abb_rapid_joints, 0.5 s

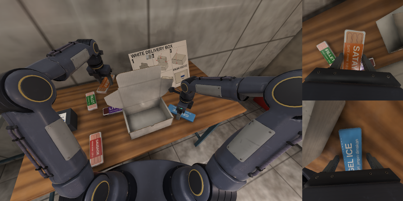R joints 6 22 15 110 -31 56 -30, 418 -205 14, 0 0 -100, 84 -54 0, 86. L joints -9 31 -7 68 -16 75 -4, 573 239 138, 13 -2 -99, -16 -99 0, 58. Torso joints 369. Base. Head -3 50. Camera 50 -4 578, 64 -3 -77, -5 -100 0
T_ROB_R: MoveAbsJ [6.1,21.6,14.6,109.6,-30.9,56.3,-30.4], vmax, fine, tool0;
T_ROB_R: g_MoveTo 86.0;
T_ROB_L: MoveAbsJ [-9.1,31.4,-6.9,67.7,-15.9,74.9,-4.0], vmax, fine, tool0;
T_ROB_L: g_MoveTo 57.6;
Set_torso [368.9];
Set_base [0.0,0.0,0.0];
Set_head [-3.1,50.0];

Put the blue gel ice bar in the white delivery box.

T_ROB_R: MoveAbsJ [6.0,21.6,14.6,109.6,-30.8,56.4,-30.5], vmax, fine, tool0;
T_ROB_R: g_MoveTo 48.0;
T_ROB_L: MoveAbsJ [-9.1,31.4,-6.9,67.6,-15.9,75.0,-4.0], vmax, fine, tool0;
T_ROB_L: g_MoveTo 50.0;
Set_base [0.0,-0.1,0.0];
Set_head [-3.2,50.0];
